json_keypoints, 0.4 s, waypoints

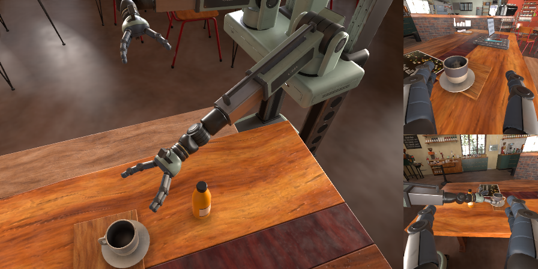R 615 -7 1117, 6 97 -22, 100 -7 -1, 126, tips 0 -75 146, 12 74 147, -12 74 147. L 791 332 906, 93 27 -23, 27 -96 -3, 126, tips 0 75 145, 12 -74 147, -12 -74 147. Camera 821 777 1678, -29 -55 -78, -89 46 1
{"right": {"points": [607.1, -123.6, 1144.2, 542.0, -1.8, 1118.2, 687.7, -11.9, 1116.7], "thumb": [0.0, -74.9, 145.6], "index": [11.5, 73.6, 146.7], "middle": [-11.5, 73.6, 146.7]}, "left": {"points": [678.7, 299.5, 933.8, 810.7, 262.0, 903.9, 770.9, 402.5, 908.6], "thumb": [0.0, 75.1, 145.5], "index": [11.5, -74.1, 146.5], "middle": [-11.5, -74.1, 146.5]}}

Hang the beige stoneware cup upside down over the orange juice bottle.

{"right": {"points": [606.8, -123.6, 1143.7, 541.7, -1.9, 1117.7, 687.5, -11.9, 1116.3]}, "left": {"points": [692.0, 308.5, 869.9, 830.4, 296.1, 849.3, 765.0, 426.7, 849.2], "thumb": [0.0, 75.2, 145.4]}}
